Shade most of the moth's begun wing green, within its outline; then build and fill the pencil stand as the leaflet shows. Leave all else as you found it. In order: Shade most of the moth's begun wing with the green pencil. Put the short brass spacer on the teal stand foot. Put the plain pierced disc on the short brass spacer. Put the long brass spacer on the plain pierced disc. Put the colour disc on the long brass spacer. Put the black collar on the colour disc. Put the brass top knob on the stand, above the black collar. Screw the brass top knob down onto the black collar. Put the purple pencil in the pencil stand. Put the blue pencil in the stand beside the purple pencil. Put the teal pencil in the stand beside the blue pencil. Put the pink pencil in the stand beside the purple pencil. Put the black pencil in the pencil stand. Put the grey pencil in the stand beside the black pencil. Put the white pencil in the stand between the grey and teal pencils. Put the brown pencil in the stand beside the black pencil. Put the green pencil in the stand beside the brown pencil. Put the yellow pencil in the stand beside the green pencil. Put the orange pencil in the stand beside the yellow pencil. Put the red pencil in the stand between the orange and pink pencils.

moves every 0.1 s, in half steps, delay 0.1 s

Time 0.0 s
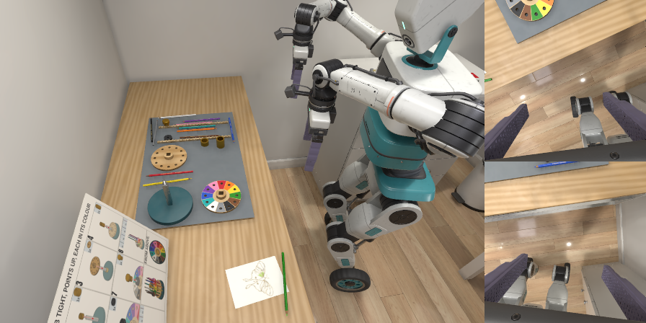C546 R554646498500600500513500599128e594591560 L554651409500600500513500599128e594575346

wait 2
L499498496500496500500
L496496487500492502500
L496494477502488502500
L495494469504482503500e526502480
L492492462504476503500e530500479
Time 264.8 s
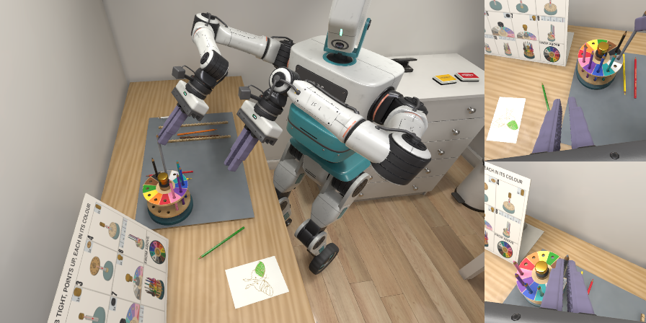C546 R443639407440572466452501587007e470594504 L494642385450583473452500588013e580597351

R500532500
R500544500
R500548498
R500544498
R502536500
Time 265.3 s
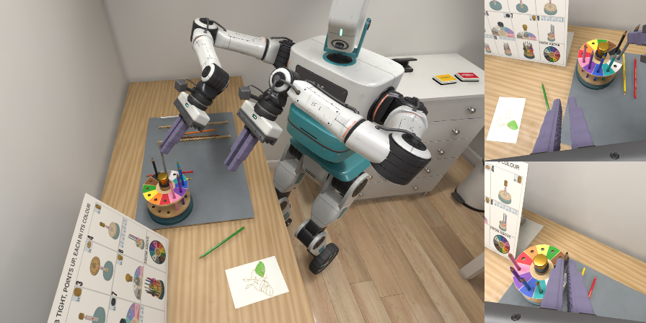C546 R443648407440572466452501588007e469598503 L494642385450583473452500588013e580597351

R502524500
R500514500
R500508500
R500508500502500500500
hold
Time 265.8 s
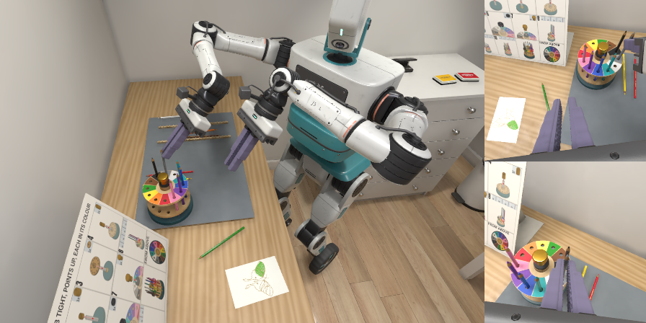C546 R443653407439572466452501587007e468600503 L494642385450583473452500588013e580597351

hold
R500504502
R500502502
R500496502
R500494502501500496500
R498494500
R498498498501500496500
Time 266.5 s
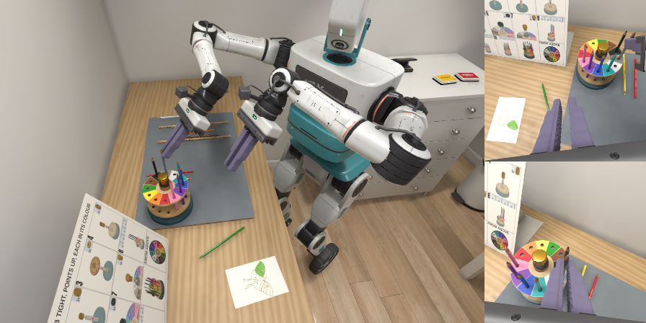C546 R443652407440573466451501587007e468600503 L494642385450583473452500588013e580597351

R498504500
R500508500
R500508500
R500506500
hold
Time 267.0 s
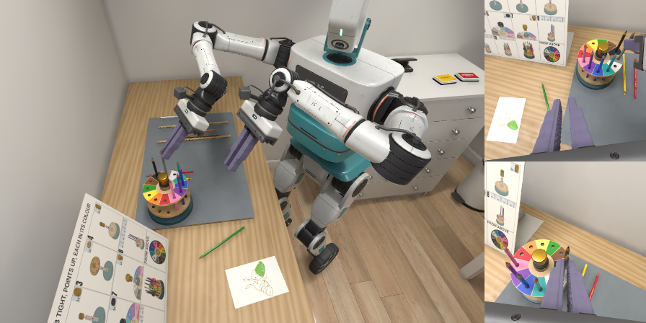C546 R443654407441574467451501587007e468600503 L494642385450583473452500588013e580597351

hold
hold
R500506500
R500512500
R500520500
R500524500
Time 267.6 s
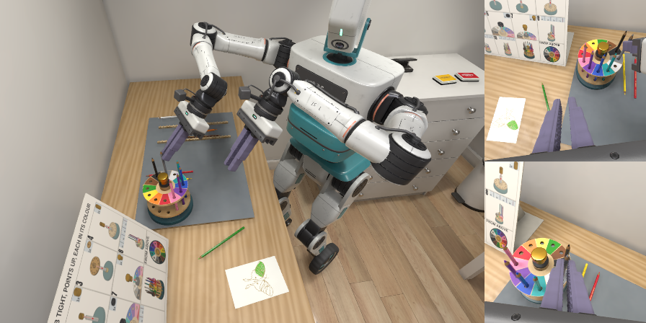C546 R443656407441574467452501587007e468601503 L494642385450583473452500588013e580597351

R500520500
R500512500
R500506500
R500502500500500500510
R500500500500500500506
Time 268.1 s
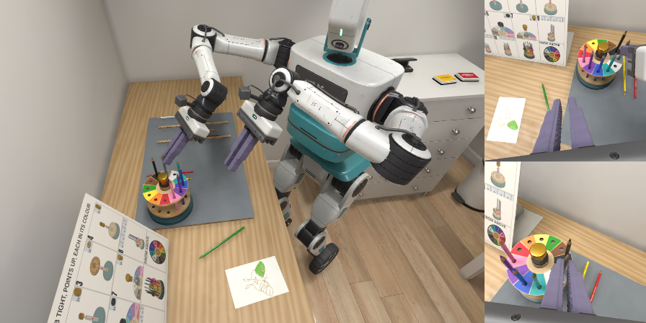C546 R443659407441574467451501587007e468603503 L494642385450583473452500588013e580597351

R500500500
hold
hold
hold
hold
hold
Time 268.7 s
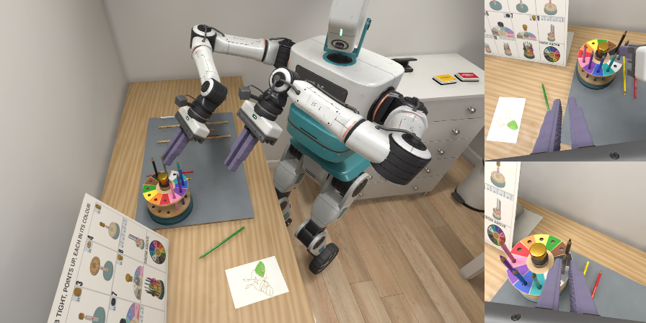C546 R443659407441574467451501587013e468603503 L494642385450583473452500588013e580597351

hold
hold
R504496503
R509488506
R515472509
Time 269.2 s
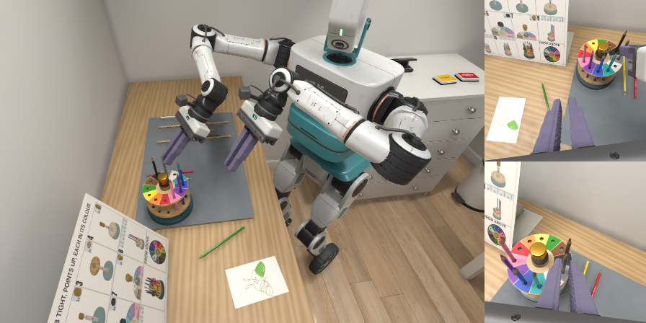C546 R443659407441574467451501587013e468603503 L494642385450583473452500588013e580597351

R518458513
R516452525503502496500
R510456536503504494506
R499480555506504491500
R484506574509506485500
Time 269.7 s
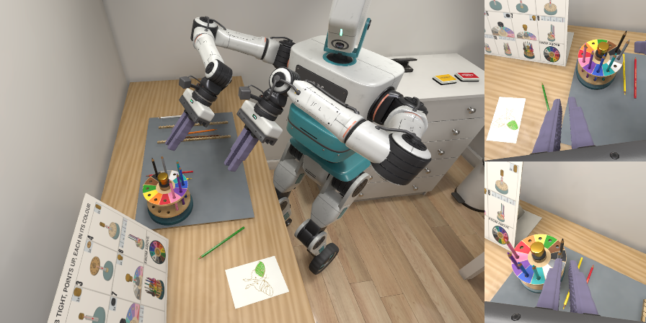C546 R447648414443576469453501588013e468598507 L494642385450583473452500588013e580597351

R473526587509508481500
R470540594509508481500
R469546598509508481500e508520574
R469546598510510479500
R470544596510510479500
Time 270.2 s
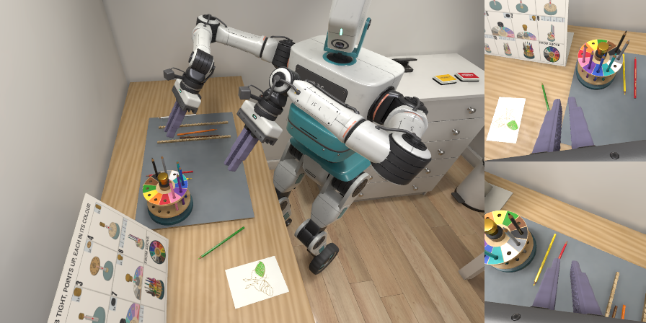C546 R440657439455587479459501591019e469602526 L494642385450583473452500588013e581597351

R470546596511508480500
R470544596510508479500
R469544598510510479500
R469544598509510481500
R472544597507508481500
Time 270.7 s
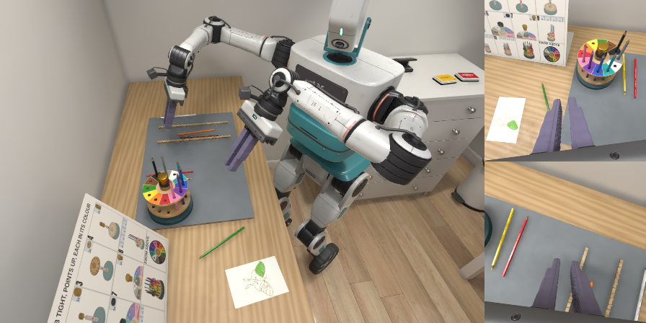C546 R431669466472595490467501595019e474609543 L494642385450583473452500588013e580597351

R472544597508508479500
R470542596508510479500
R470542594507510481500
R472542597507508481500
R472540597508508479500e505502505
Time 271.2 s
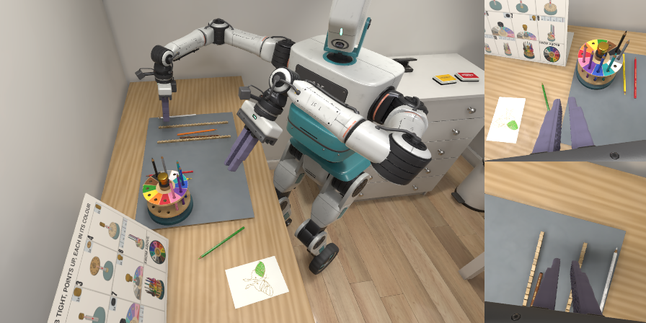C546 R424681492491600497475501597019e478614551 L494642385450583473452500588013e580597351

R472540595506508479500
R474534583505508483500
R478530573506508487500
R483522552504504490500
R491514531503502494500
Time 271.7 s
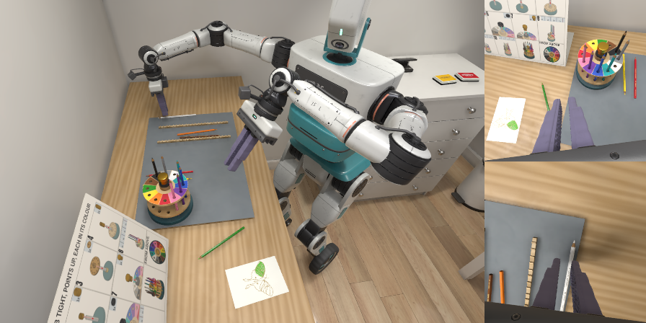C546 R417691515508600501482500598019e477616550 L494642385450583473452500588013e580597351

R496504513
R499500504
hold
hold
hold
hold
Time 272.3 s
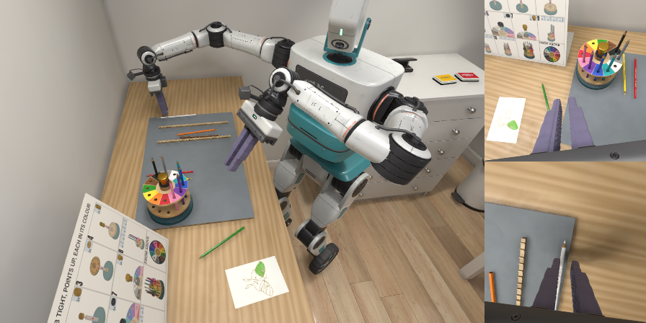C546 R416692518510600502483500599019e477616549 L494642385450583473452500588013e580597351

R500504498
R499508496500500498500
R499516494
R497522493
R497522495
R499522496500500500481
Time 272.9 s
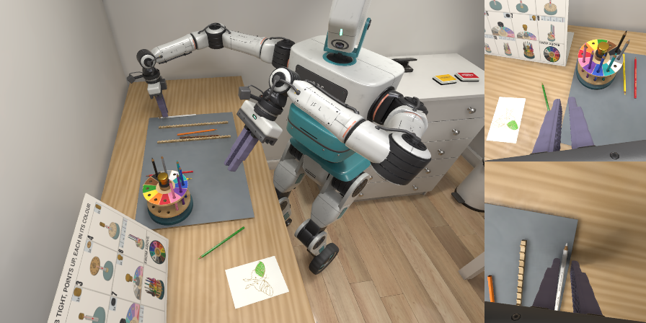C546 R416695516510599502483500599019e476617547 L494642385450583473452500588013e580597351

R500516498
R500510500
R500504500
hold
hold
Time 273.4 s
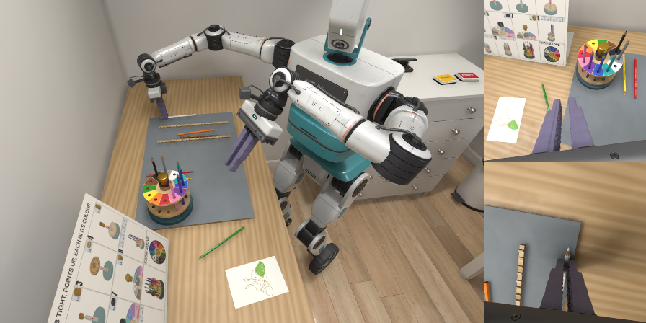C546 R416698516510599502483500599007e475618546 L494642385450583473452500588013e580597351

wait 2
R500494502
R500484500500502500500
R503466492498506498500
R507452485498512498500
R512444474497520495500
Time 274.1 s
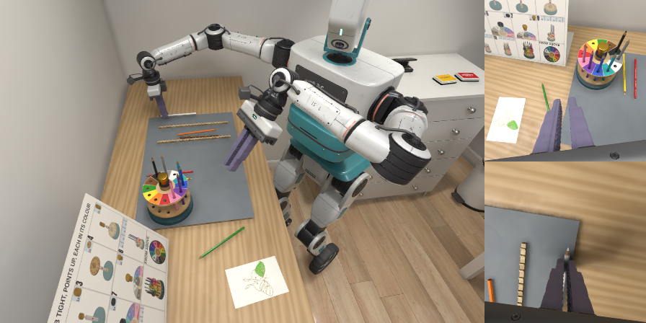C546 R416695515511599502485500599007e475617547 L494642385450583473452500588013e580597351

R518442463495528493500
R520442455495532493500
R520442453495534493500
R522444451493536491500e499478494
R522444451493538491500e501480496
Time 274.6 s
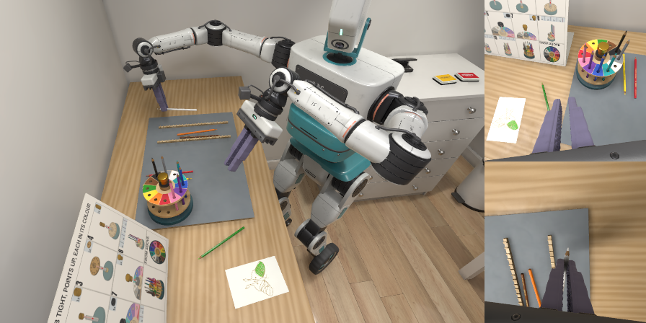C546 R420679505515599494511504599007e475613547 L494642385450583473452500588013e580597351

R522442451495538491500
R522442451495536491500
R520442451493536493500
R520442453493538493500
R520444453493538491500
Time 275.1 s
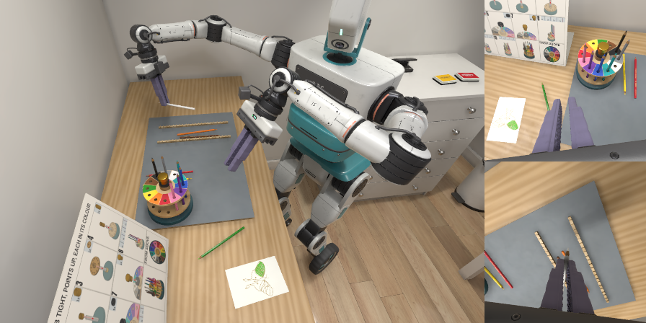C546 R426663492518597483546507589007e475609545 L494642385450583473452500588013e580597351

R520444451493536491500
R520444451495536493500
R518442450495536493500
R518446452493536491500
R518452454494536489500
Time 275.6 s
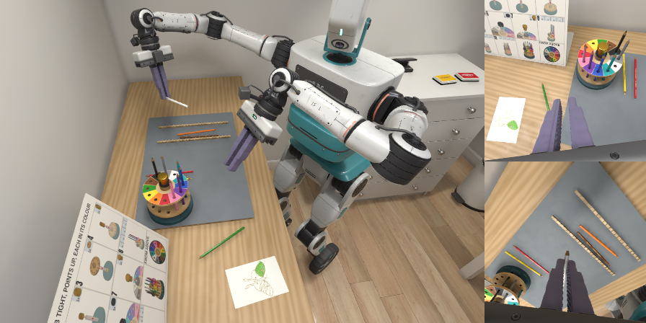C546 R431649480517595473572507570007e475605544 L494642385450583473452500588013e580597351

R517462458494536487500e499486494
R515470460494534485500e501484494
R512478463495534483500
R512484463495534481500
R512486463495532479500
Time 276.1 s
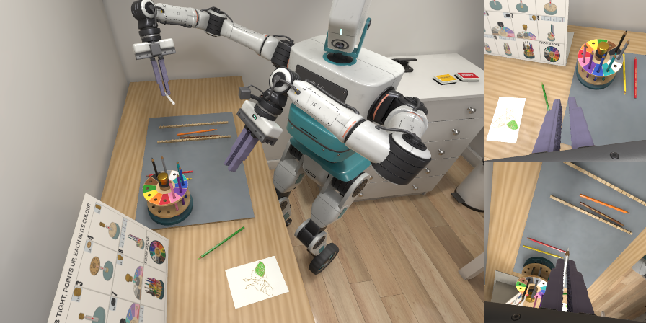C546 R436637467518591462592498538007e475602542 L494642385450583473452500588013e580597351

R512486465495530479500
R512488465495532481500
R512488465495532481500
R512486465495532479500
R510486465495532479500
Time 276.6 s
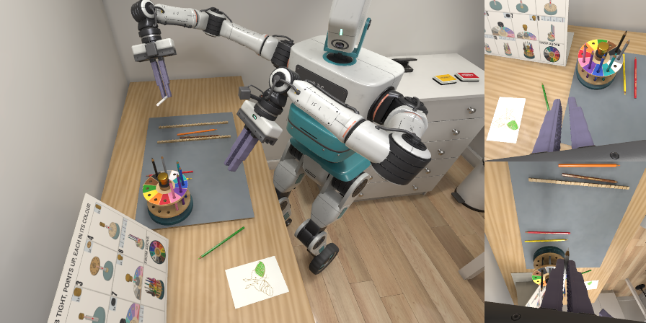C546 R440634457522585452598480509007e474602540 L494642385450583473452500588013e580597351

R510486463495532481500
R510484465495532481500
R512484465495532481500
R510484465495532481500
R510486465495532479500
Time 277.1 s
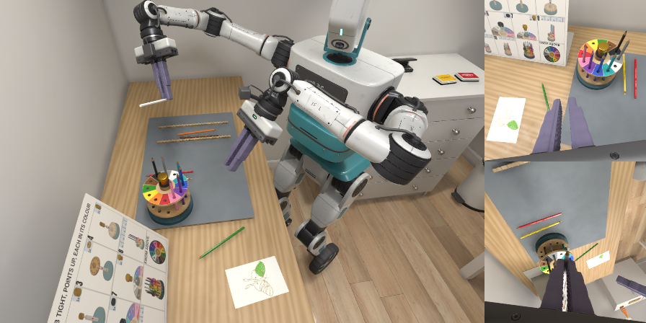C546 R442630448521579442591462481007e474602540 L494642385450583473452500588013e580597351

R510486465495532479500
R510486467496530477500
R509486471494528475500e502490500
R509488471494526473500e500492498
R509486471496524473500
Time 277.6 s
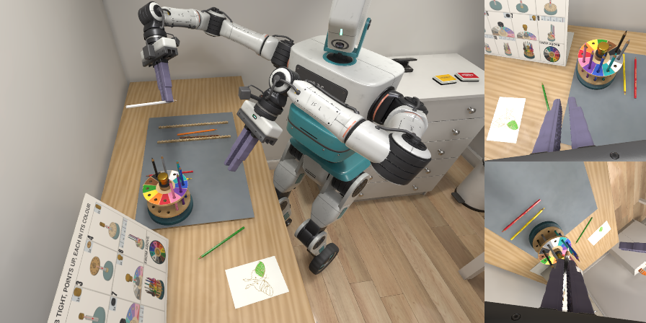C546 R445626438519572434571443459007e475601541 L494642385450583473452500588013e580597351

R509488473497522471500
R507486473495522471500
R507486473495524471500
R509486473497524471500
R509486473497522469500
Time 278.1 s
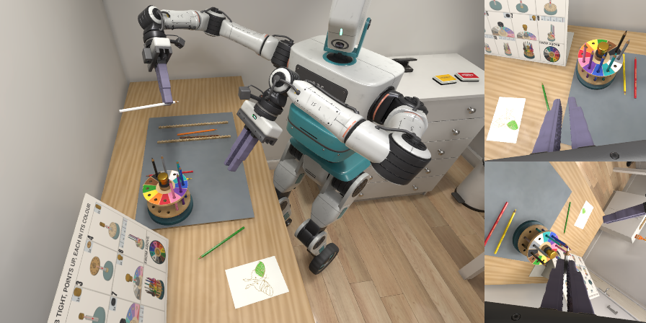C546 R447622431522564426542425448007e474601539 L494642385450583473452500588013e580597351

R507486473495522469500
R505488472495524471500
R507488473497524471500
R507486473497522471500
R507486473495522471500
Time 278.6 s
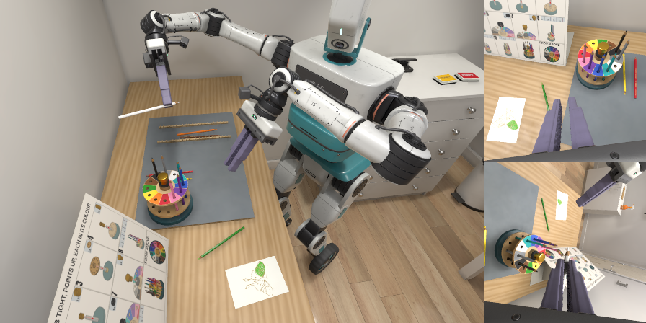C546 R449618423522555419507417445007e474601539 L494642385450583473452500588013e580597351

R507488473495524471500
R504486474497524469500
R504486478497520469500
R503490480495518469500
R501496484495516467500
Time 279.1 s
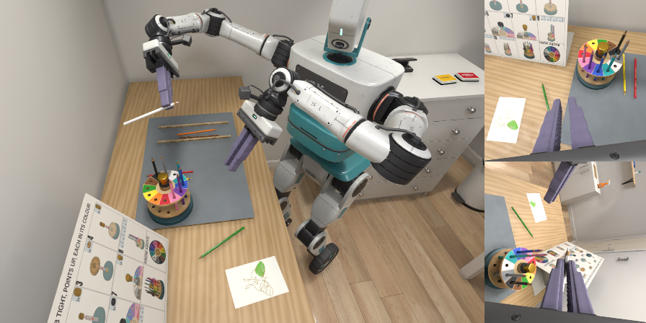C546 R451615416519546413471418450007e474601538 L494642385450583473452500588013e580597351

R500498486496514465500
R498498488496512465500
R498498489496510465500
R498498489496510463500
R498498489495510467500
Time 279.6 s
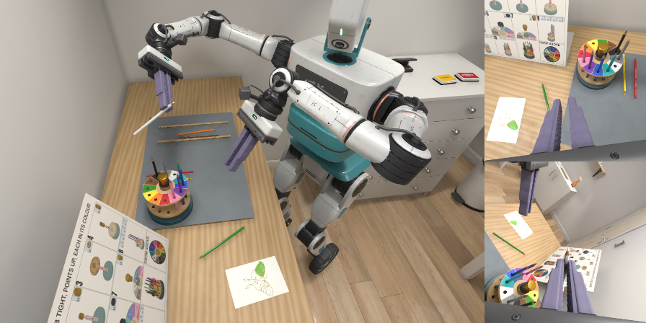C546 R451614412521536409440431459007e473603538 L494642385450583473452500588013e580597351

R499498494497506479500
hold
hold
hold
R499500496498506486500
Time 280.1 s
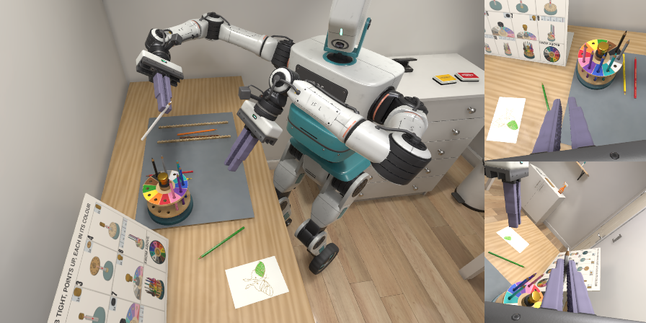C546 R450613411522530407427442463007e472604538 L494642385450583473452500588013e580597351

R498498489497510469500e500500500
R496500489496512465500
R498498489496512465500
R498498489496512463500
R496498489496510463500
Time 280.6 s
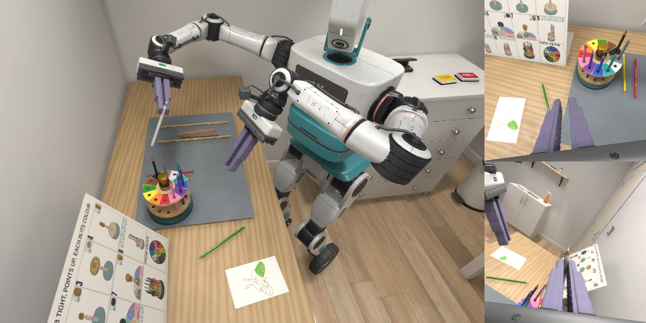C546 R450613408521521405411464473007e472605538 L494642385450583473452500588013e580597351

R496498489496510465500
R496500489496512465500
R495504491495510469500
R497510493496508475500
R499520494499506484500
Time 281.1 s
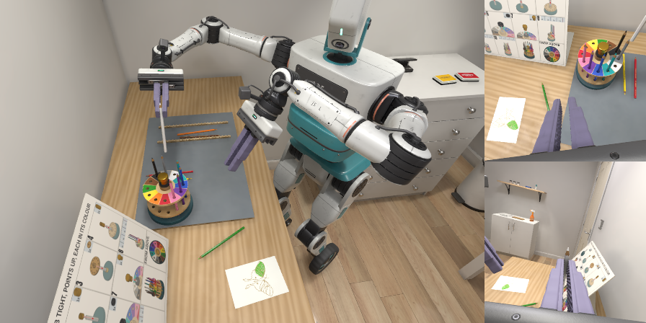C546 R449613405517511402402494483007e472607538 L494642385450583473452500588013e580597351

R501528496500504490500
R498536500
R498540502
R500540500
R502540500
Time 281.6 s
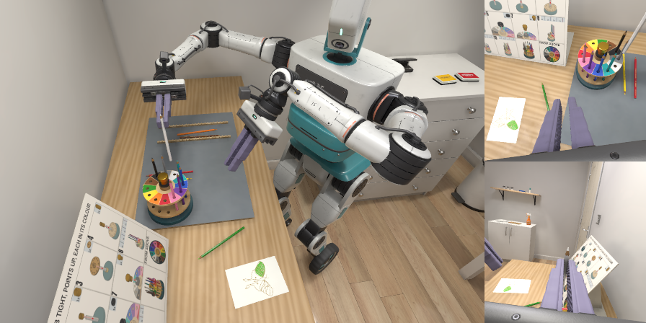C546 R448622405515510402401500485007e472612539 L494642385450583473452500588013e580597351

R500540500
R500540500
R500536498
R500532500
R500522500
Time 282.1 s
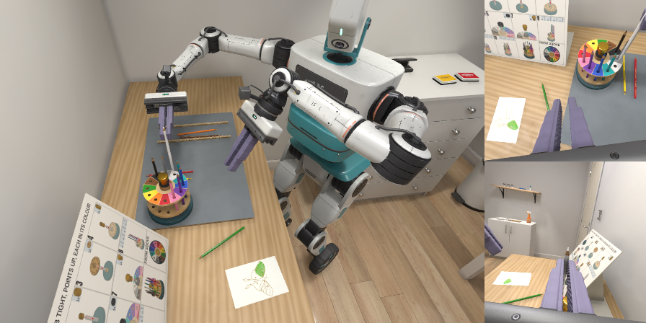C546 R448633405515510402401500485007e471617538 L494642385450583473452500588013e580597351

R500512500
R500506500
hold
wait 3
R500502500
R502504498
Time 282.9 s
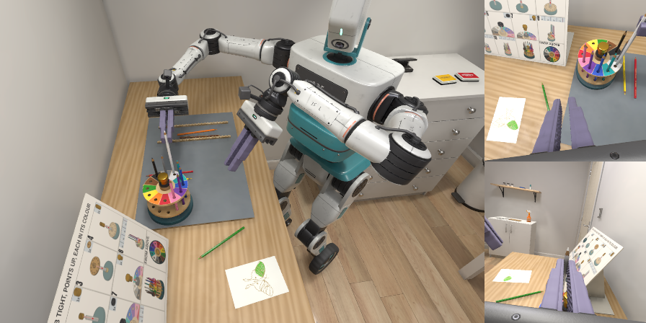C546 R448635405515510402401500485007e471619538 L494642385450583473452500588013e580597351

R502506498
R502506498
R500506498
R500508498
R500510500
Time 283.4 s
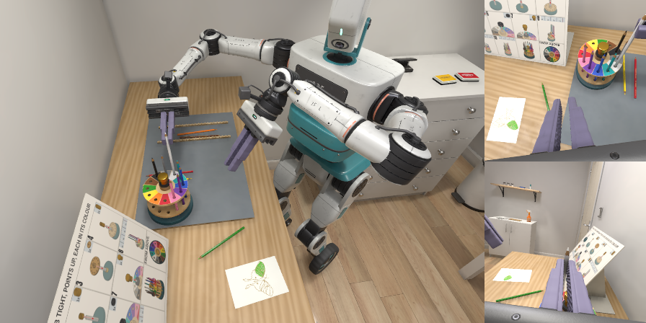C546 R449637404515510402401500485007e471619538 L494642385450583473452500588013e580597351

R500508500
R500506500
R500504500
hold
hold
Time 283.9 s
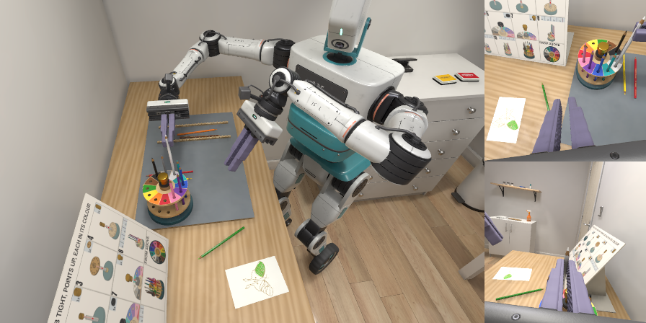C546 R449639404515510402401500485007e471620538 L494642385450583473452500588013e580597351

R500508500
R500518500
R500532500
R502544500
R502548500
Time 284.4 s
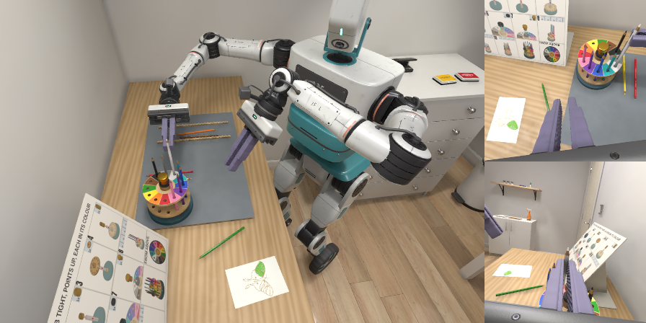C546 R449644404515510402401500485007e471622537 L494642385450583473452500588013e580597351

R500546500
R500534500
R500524500
R500514500
R500508500
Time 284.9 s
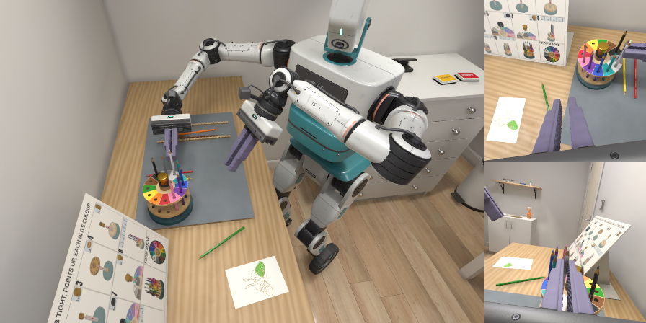C546 R449654404515510402401500485007e471628536 L494642385450583473452500588013e580597351

R500504500
hold
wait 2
R500504500
R500512500
R500520500
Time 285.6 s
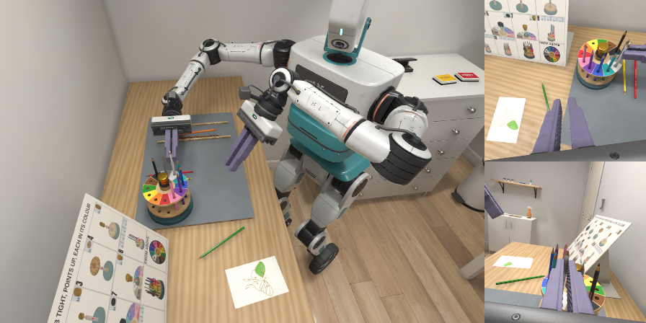C546 R449654404515510402401500485007e471628536 L494642385450583473452500588013e580597351

R500524500
R500520500e499500496
R500514500e497498493
Re499504496
R500504500500500500510
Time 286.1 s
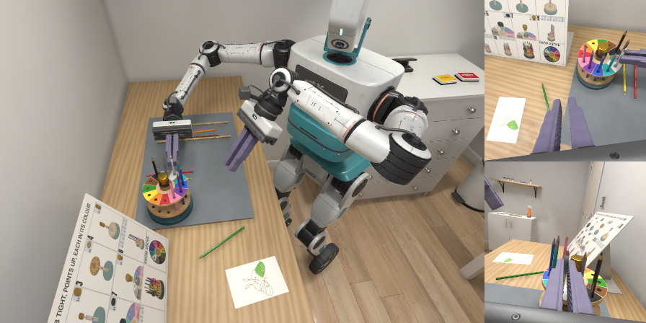C546 R449659404515510402401500485007e471630535 L494642385450583473452500588013e580597351

R500504500500500500506
hold
hold
hold
hold
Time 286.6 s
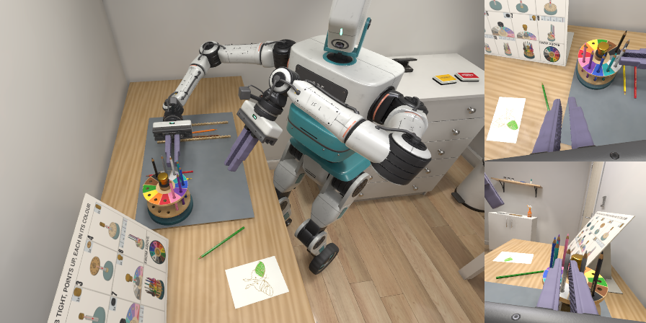C546 R449660404515510402401500485013e471630535 L494642385450583473452500588013e580597351

hold
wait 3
R499500506
R498498514
R496488526
R495474530
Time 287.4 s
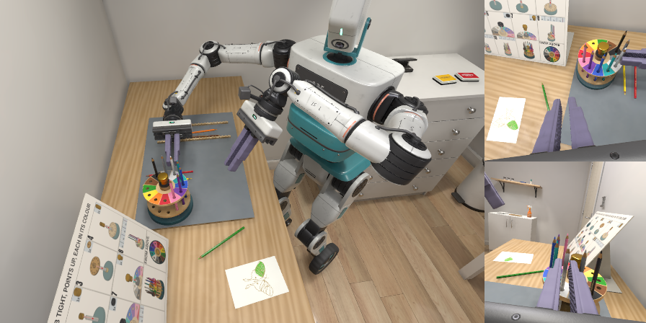C546 R449660405515510402401500485013e471630536 L494642385450583473452500588013e580597351

R498456522
R501444504
R507438473
R511436445
R518436426
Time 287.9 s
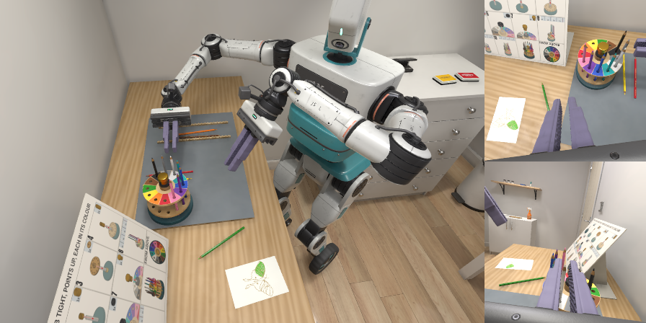C546 R448648408515510402401500485013e472624539 L494642385450583473452500588013e580597351

R518438418
R518438414
R518438414
R518440416
R516440417
